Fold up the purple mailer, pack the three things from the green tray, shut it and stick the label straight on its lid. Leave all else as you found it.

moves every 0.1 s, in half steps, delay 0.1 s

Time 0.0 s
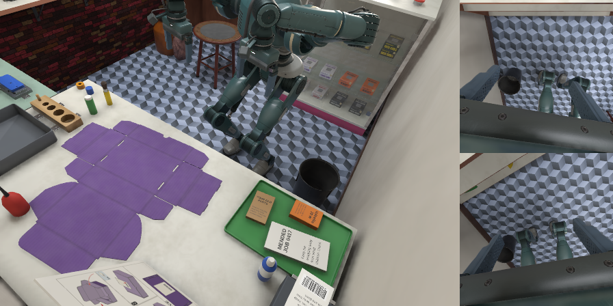C548 R461634486500600501431500573110e442590557 L526623428500600500431500572110e599580443

hold
B503499503
B512497510
B525495519
B538493528
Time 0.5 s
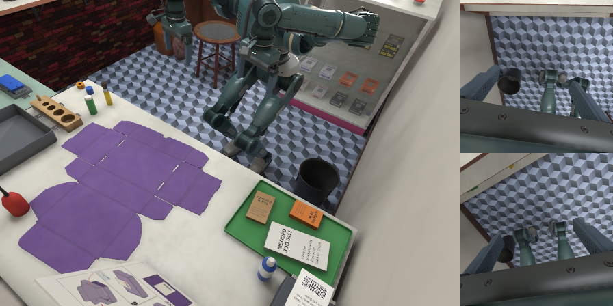C548 R459634481500600500429500571110e438590551 L526622425499600500429500570110e598580442

B548491536
B556489543
B561488547
B563488548
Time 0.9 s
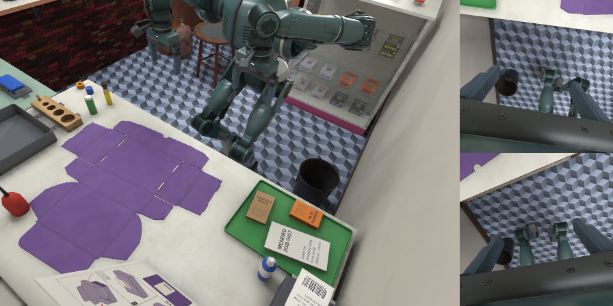C548 R450634456500600500421500562110e421590524 L523622409500600500421500561110e593580435

B563489548
B561490547
B555490543
B547491537
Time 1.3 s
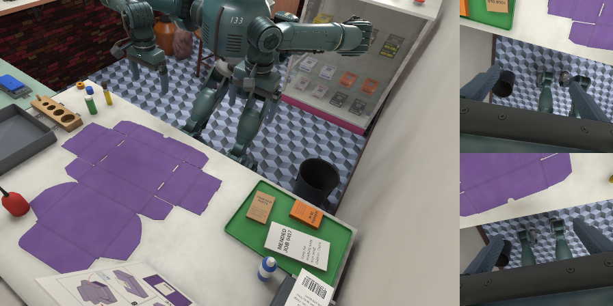C548 R444634428500600501414500550110e406590491 L523623391500600500413500550110e589580427

B537492529
B526495520
B513497510
hold
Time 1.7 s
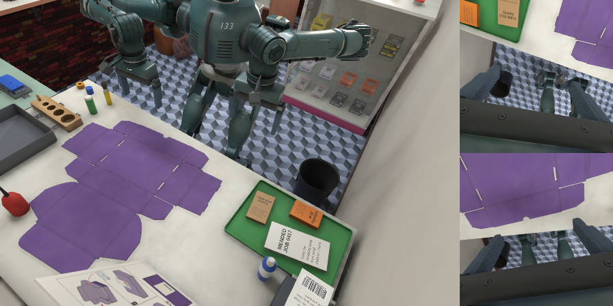C548 R443634414500600501411500545110e401590475 L524623382500600500410500544110e587580423

hold
hold
hold
hold
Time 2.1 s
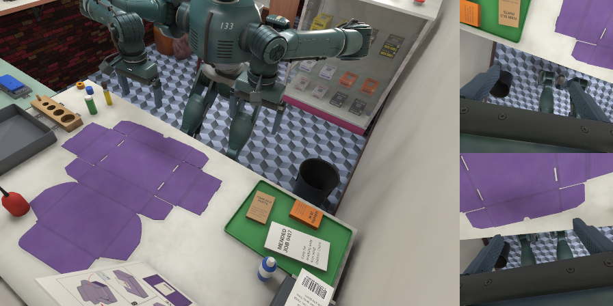C548 R443634415500600500411500545110e401590475 L524623383500600500410500544110e587580423

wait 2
L496500500501498503500
L488500502502496505500
L478502506502492510500
L466502509505488513500
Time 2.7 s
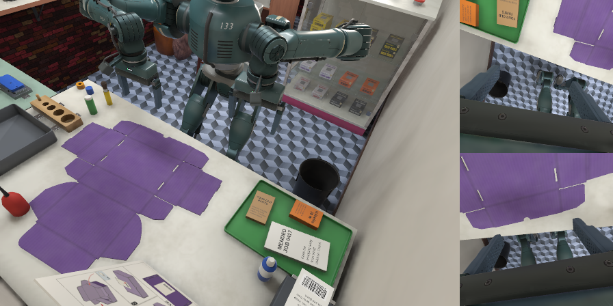C548 R443634415500600500411500545110e401590475 L522622383497600501409497542110e587580423

L454502511509482519500e493498497
L442500512511476524500e493496497
L433494514513472530500e493498497
L422490518519468532500e490502493
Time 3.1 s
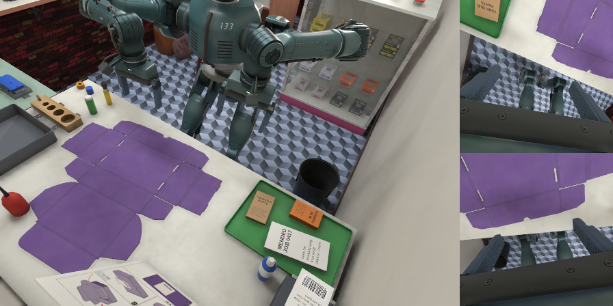C548 R443634415500600500411500545110e401590475 L511623386481598506406480528110e585580422

L413484519526462535500e488504493
L406476520532456538500e489504491
L400466520539450541500e489504491
L397456516547446542500e487504490
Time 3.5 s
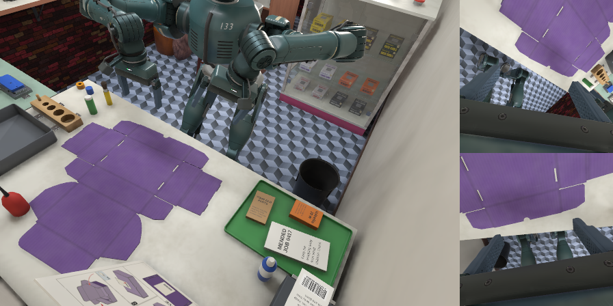C548 R443634415500600500411500545110e401590475 L493619390454587515411454493110e582580420

L397446512556442542500e486504492
L399436506565440541500e484506491
L403426497575438543500e483508488
L409420482586436544500e483508488
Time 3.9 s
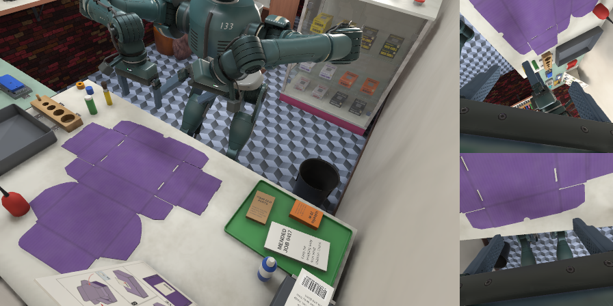C548 R443634415500600500411500545110e401590475 L471607392423561521442448438110e578581418

L418416469595436542500
L429420454602438540500
L441426440610440539500
L455438424616440540500
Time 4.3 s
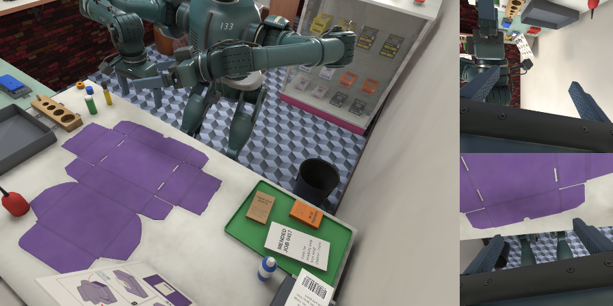C548 R443634415500600500411500545110e401590475 L454590384403523509491500400110e573583415

L468454412621442542500
L481476402623444543500
L494498399626446542500
L505520399628446542500
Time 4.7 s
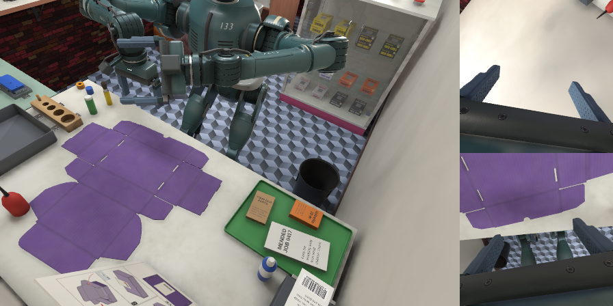C548 R443634415500600500411500545110e401590475 L448582365403500476515579440110e569585412

L513546405625444544500
L521568416621444542500e480520487
L527590433618444540500e478512490
L530602450614442539500e478512490
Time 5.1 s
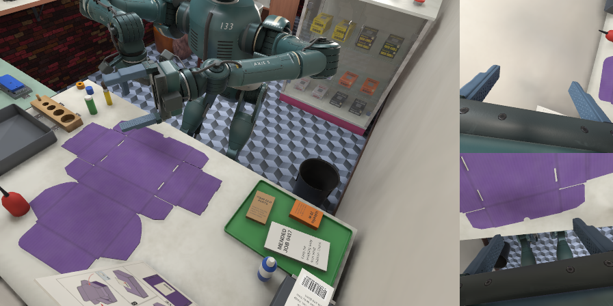C548 R443634415500600500411500545110e401590475 L451593347419511442492595530110e564588410

L534612467609438535500e478516490
L539614486603436529500e477512492
L543604501591436522500
L544584510577440514500
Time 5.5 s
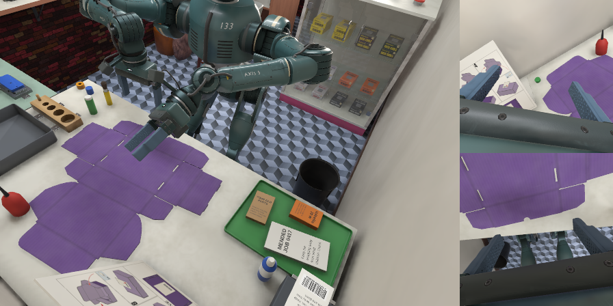C548 R443634415500600500411500545110e401590475 L459617341443546432447543573110e560591408

L544562515564448508500
L546542515552456501500e488506497
L542524518543464497500e488506497
L538512519535472494500e490504498
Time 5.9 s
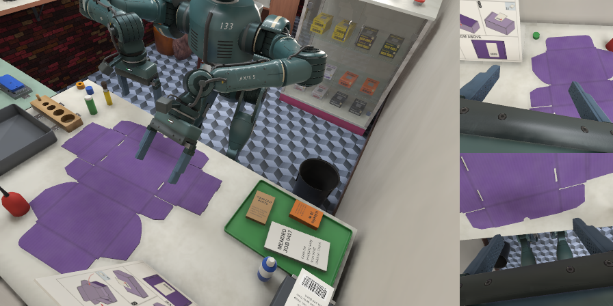C548 R443634415500600500411500545110e401590475 L469629345465573441421510560110e557592408

L536504518530478491500e490502498
L531498518527484492500e492500499
L527496518522488494500e494500499
L521496516518490495500e496500500
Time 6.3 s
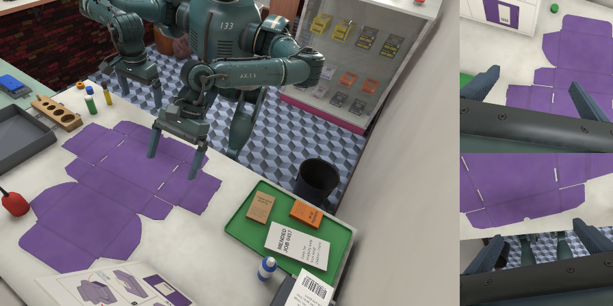C548 R443634415500600500411500545110e401590475 L476629349477586454413502549110e556593407

L516496513515492496500e494500499
L512496512512494497500
L509500508508496497500
hold
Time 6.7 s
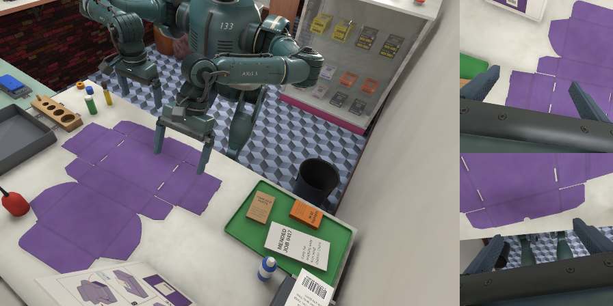C548 R443634415500600500411500545110e401590475 L479629352482591462410500544110e555593407

L500500500502500501500
hold
L500500500
hold
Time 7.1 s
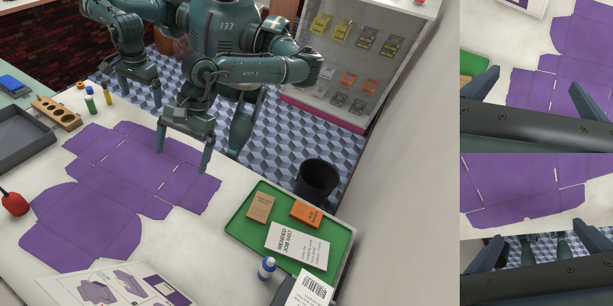C548 R443634415500600500411500545110e401590475 L480629352482591463410500543110e555593407

R486502492497500501482 L498506495503500499463
R450506474491500505500 L492522479509500495500
R417510455486500507464 L485538465515500491460
R402512449483500508500 L483548460515500491460
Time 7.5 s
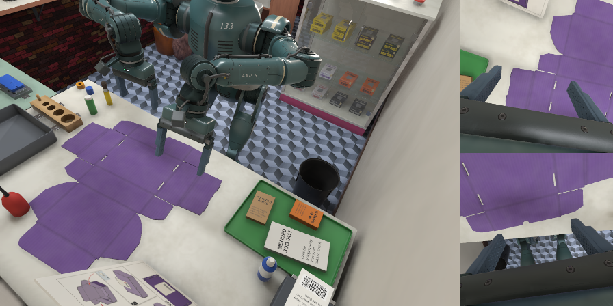C548 R436635411497600496410499545096e398591477 L479631349484593467410500543096e548595407

R404512450482500507464 L486548463514500493460
R406510450481500509500e481508514 L490550467511500494460
R406510450483498510463e486506511 L490554474509500493460
R406510450483498510500e489512506 L494558480507500494460
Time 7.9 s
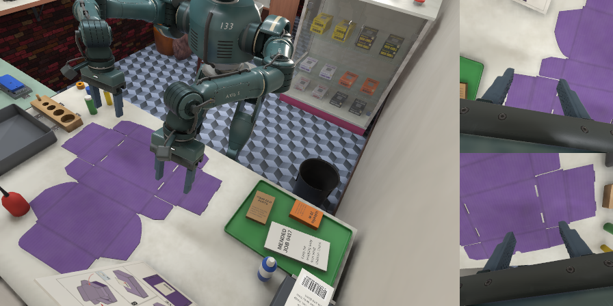C548 R415637401492598484410500544060e394594479 L476642342489597478410500544060e532600407

R406512450482500507463e490516502 L495558487505500498460
R407514449482500507500 L496560489503500499460
R408520451483500508469 L497560492501500498463
R415536454483500508500 L499560497
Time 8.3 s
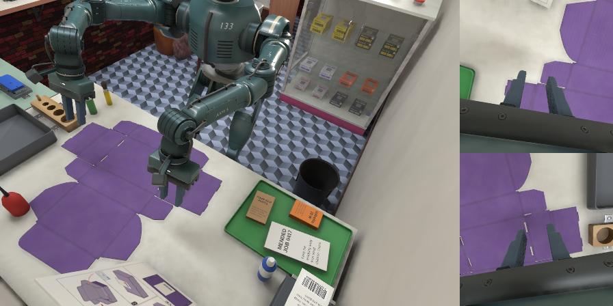C548 R395640390486595472410500544024e393598479 L474655339491598481410500544024e526607408

R432554462486500507481 L501556498
R457576475489500504500 L501554498
R478590486 L498550499
R492596494497500501500e495538502 L497544501
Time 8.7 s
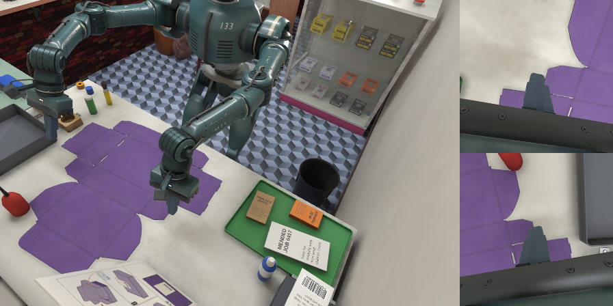C548 R382653383483592464410500544000e392607478 L474667339491598481410501544000e527613408

R499588497 L497538501
R504576500 L500532500
R504562500 L500526500
R502546501 L500520500
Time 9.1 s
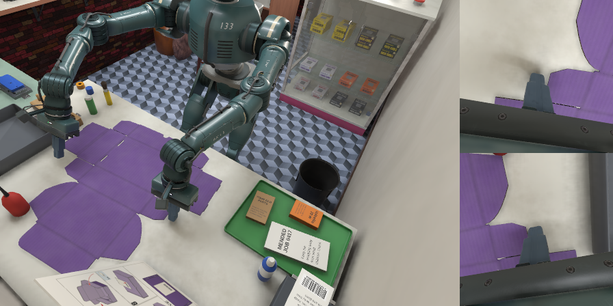C548 R382671383482591463410500544000e392614477 L474675339491598481410500544000e526617408

R500530500 L502520501
hold
hold
R506514496 L497518503
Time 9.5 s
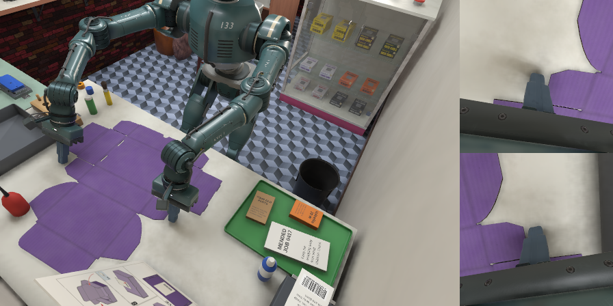C548 R382674383482591462410500544000e392615478 L474675339491598480410500544000e526617408

R511512494 L493516506
R518508493 L488512508
R524504491 L484510513
R521492492 L481508514
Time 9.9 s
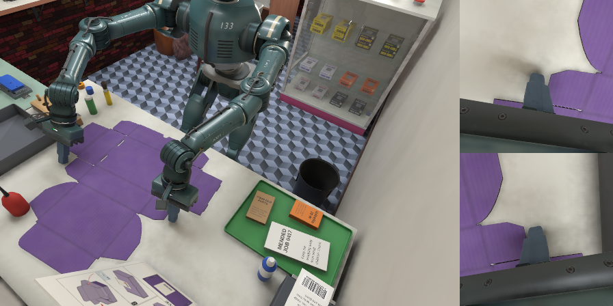C548 R384674383481591463410499544000e393615477 L474675339492598480410501543000e526617408

R515480496 L481504514504502502500
R514470502 L484494511
R522470505 L490482509
R528470506 L503470508e523476493
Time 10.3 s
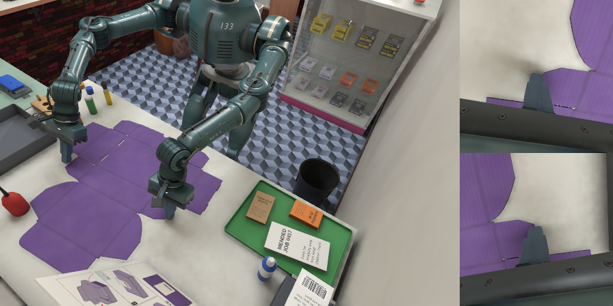C548 R387670382482591463410500544000e393613477 L471674341492598482410501544000e525616408

R533470505e498486504 L510466513e537472490
R533474505e501478503 L510468517
R532478501 L506470520
R542478494 L502468520
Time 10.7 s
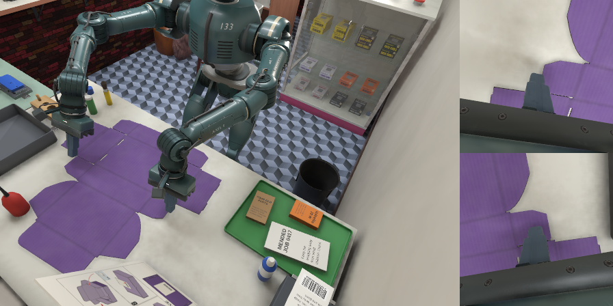C548 R394664383482591463410500544000e393608477 L472667344491598481410501544000e533611406

R553486488 L494472524
R556490483 L477482527
R557492479 L460488531
R562500483495496491500 L454494535504502506500
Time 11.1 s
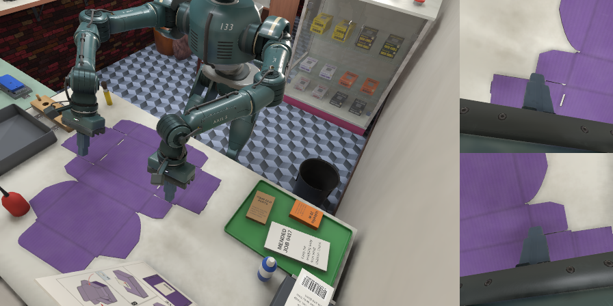C548 R405661380482591463410500544000e398607472 L470662349491598481410501544000e533608406

R568510490492492483500 L458500536506502511500
R565520496490490478500e492514503 L468514538509504519500
R563528495490488478500 L475528542512506527500
R556536496488488477500 L486540537515508531500
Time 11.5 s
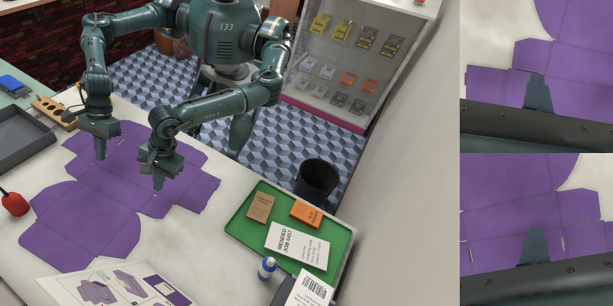C548 R419664378495590457409513538000e398610473 L461663358481597486412489546000e537611405

R549538497490490478500 L491544531514508528500e547532492
R529526499493494486500e492520503 L495528517508504517500e528520497
Re497510503 Le509506500
L499500502
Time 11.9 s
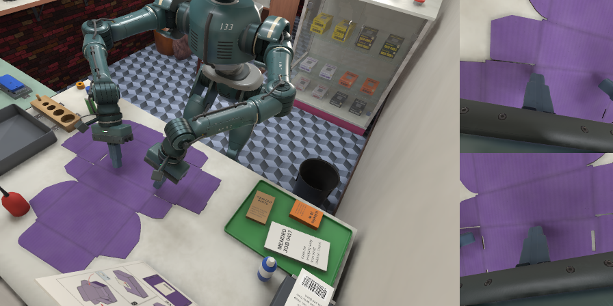C548 R427670378509587452409526531000e396615474 L460670363465594495417472548000e543616404

hold
R500500500
R497496501502500501500 L503496497499500497500
R481476509508506512500 L519476491493496486500
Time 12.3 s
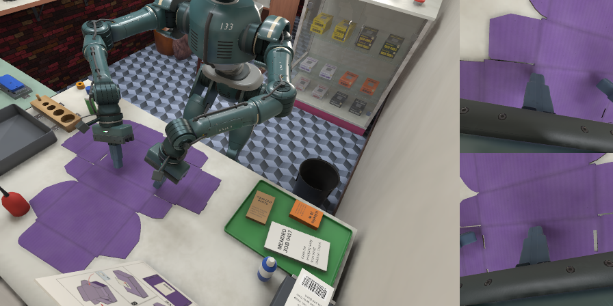C548 R427670378509587452409526531000e396615474 L460670363466594495417472548000e543616404

R463456519513512525500 L538456484488494473500
R446454529514516532500 L556456476484492467500
R436464531515516531500 L564464469486492468500
R445452526511510520500 L556452472490494478500
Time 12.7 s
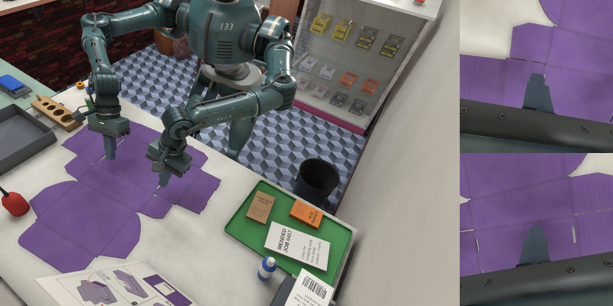C548 R418662382489591460409507541000e397607474 L469663359484598485411493546000e543608405

R463438519505504509500e491460516 L538438482
R480454511 L520454494499500497500
hold
hold
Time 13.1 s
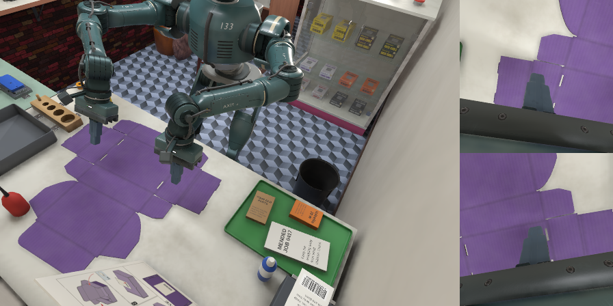C548 R411652386482591463410500544000e396601476 L476653356491598481410500544000e545603405

hold
L500500500
hold
R481504498503500499500 L498506484
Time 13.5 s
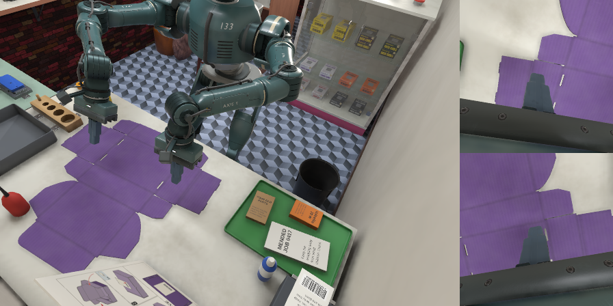C548 R411652386482591464410500544000e396601476 L476653355491598481410500544000e545603405

R445512496509500495500 L496516459
R417518496514500493500 L492530444
R408520495517500492500 L492538444
R413522495517500492500 L496542455
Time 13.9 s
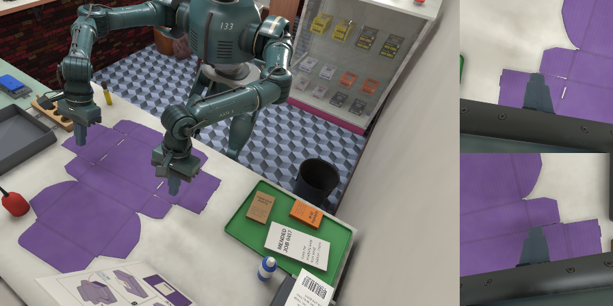C548 R397656385487595472410500544000e396605475 L474658346491598482410500544000e535607406

R419526495514500493500 L496546463
R432534496512500497500 L496548474
R455550498508500497500 L497548488
R477564499 L500544496
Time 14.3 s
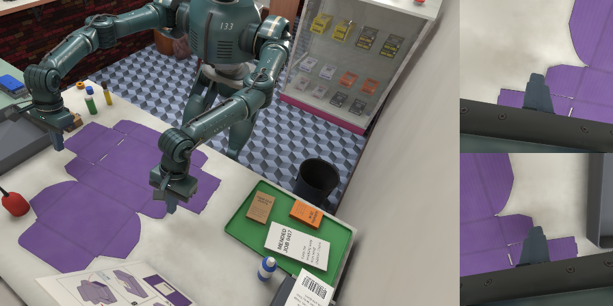C548 R383663384491598481410501544000e404611468 L473668340491598482410500544000e527613407

R490564498 L498538499
R499554497 L497532501
R503540499 L500526500
R500528500 L500520500
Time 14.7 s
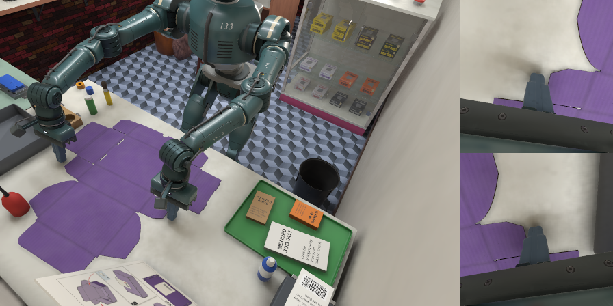C548 R382675384491598481410501544000e405617467 L473675340491598482410500544000e527617408

L500518500
hold
hold
R503514497 L497516503
R508512497 L491514505
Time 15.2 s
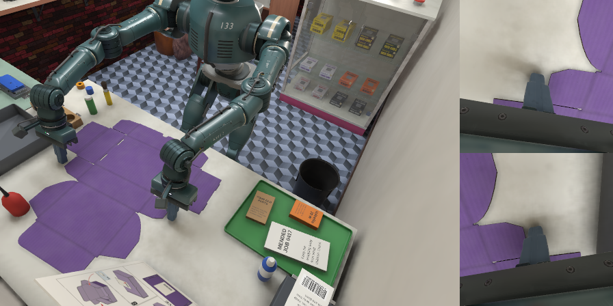C548 R382675384491598480410500544000e405617467 L473675340491598481410500544000e527617408

R511510494503500499500 L488512508e495496502
R517508492 L483510510
R519506491 L479506513
R518506493 L479504513
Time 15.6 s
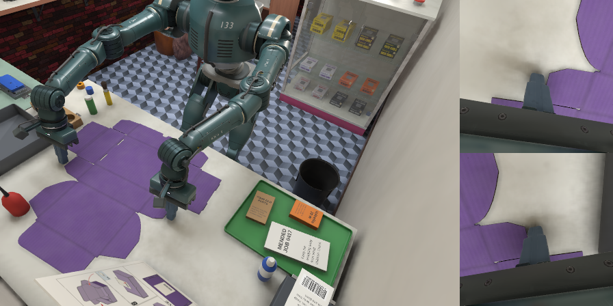C548 R383675383490598481410500544000e407617466 L472675341492598481410501544000e526616408

R516504494
hold
hold
R511500496 L495500502
R511494496 L495494502
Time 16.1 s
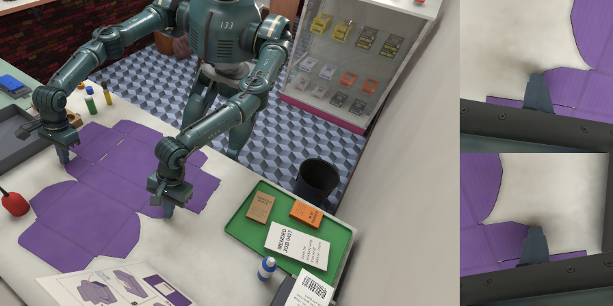C548 R384675383490598482410499544000e407617466 L471675342492598481410501544000e525616408

R514484497 L496486505
R518474499 L496478509
R526470500 L498472514
R532470501e483476510 L500470515e515492496
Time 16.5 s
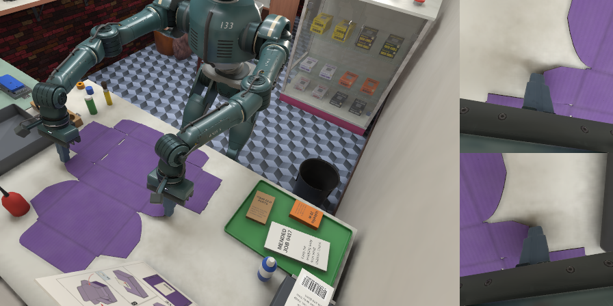C548 R386670384490598482410499544000e405614467 L471671343492598481410501544000e528614407

R536470503 L500468520
R540474502 L499470523e531474494
R541476500 L491472525
R545478498 L484478528
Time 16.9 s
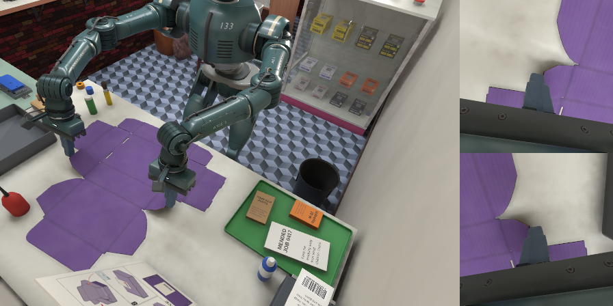C548 R392664384490598481410499544000e402610469 L472664346492598481410501544000e534610406

R552486490 L471484531
R564494484 L461490535503502503500
R566500479 L453500538504504506500
R561496481499500497500 L458502536507504509500
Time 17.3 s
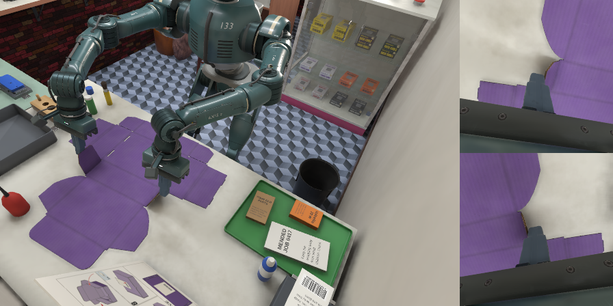C548 R403662381491598481410500544000e407609466 L465662353490598482411499545000e533608406

R563500486494498489500 L466512538510504517500
R566508489491496481500 L474522539513506525500
R564518493490494478500e485514509 L484536537514506528500e550530489
R561528494489494476500e480520511 L489540530512506527500e547528492
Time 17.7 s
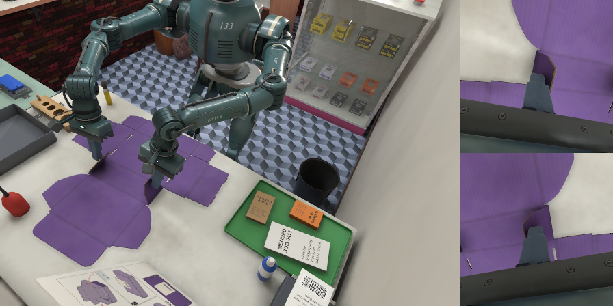C548 R417663379502597476410512541000e407611466 L459666361474596490414481547000e539613405

R555536498489494476500e477528512 L496532520510504517500e532522497
R546538498490496478500 L498516510505502509500
R529526499493496486500
hold
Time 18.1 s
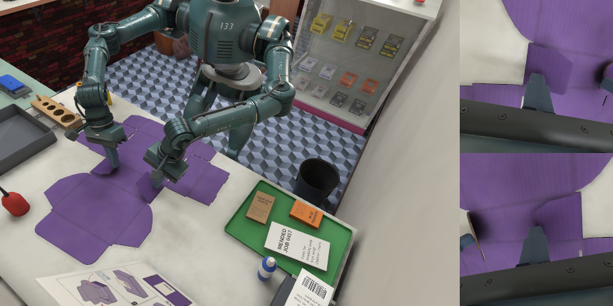C548 R426670378517594469411528537000e403616468 L459670364465594495417472548000e543616404

hold
L500500500
L506492496498500495500
R497498503502502501500 L516482494494498489500
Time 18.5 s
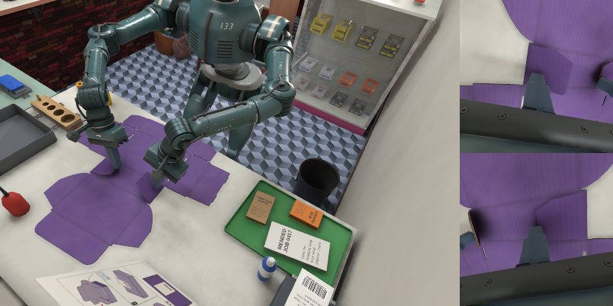C548 R427670378517594469411529536000e403616469 L459670363467594495416473548000e543615404

R481478509507504514500 L528470486489494480500
R462456518512506527500 L541464481488494473500
R445454526516508533500 L550462476488494473500
R436462531516508533500 L554464476487494475500
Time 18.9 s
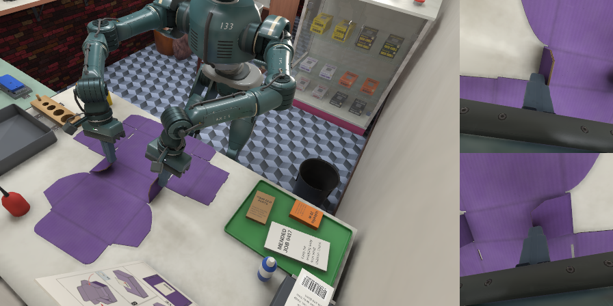C548 R419663382501597476410511542000e404610468 L467663359483598485412492546000e542608405

R445452526510506522500 L546454479492496483500
R462438518505502509500e493458512 L533444484497498492500
R480454511e495472507 L517458492
hold
